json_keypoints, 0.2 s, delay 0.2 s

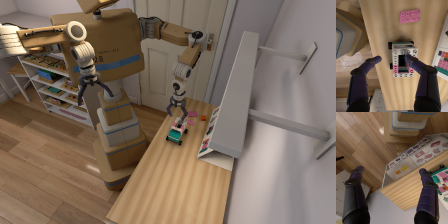R 284 -122 1081, 0 0 -100, 0 100 0, 126, tips 0 -74 146, 0 74 147. L 393 271 895, 0 0 -100, 79 62 0, 55, tips 0 39 147, 0 -33 147. Base. Camera 1023 -150 1660, -62 36 -70, 46 89 5
{"right": {"points": [284.1, -121.7, 1200.8, 283.8, -195.1, 1080.9, 283.8, -49.0, 1080.6], "thumb": [0.0, -74.4, 146.1], "index": [0.0, 73.7, 146.7]}, "left": {"points": [393.3, 270.9, 1015.5, 422.4, 294.1, 895.4, 363.6, 247.9, 895.5], "thumb": [0.0, 38.7, 147.3], "index": [0.0, -32.6, 146.5]}, "base": [0.0, 0.0, 0.000]}

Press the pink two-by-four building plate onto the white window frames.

{"right": {"points": [283.8, -121.8, 1200.8, 283.6, -195.0, 1080.9, 283.5, -48.9, 1080.6], "index": [0.0, 73.6, 146.8]}, "left": {"points": [393.2, 270.6, 1026.8, 420.5, 292.3, 906.7, 365.0, 248.8, 906.9], "thumb": [0.0, 34.7, 146.5], "index": [0.0, -33.0, 146.6]}, "base": [-0.2, 0.1, 0.000]}
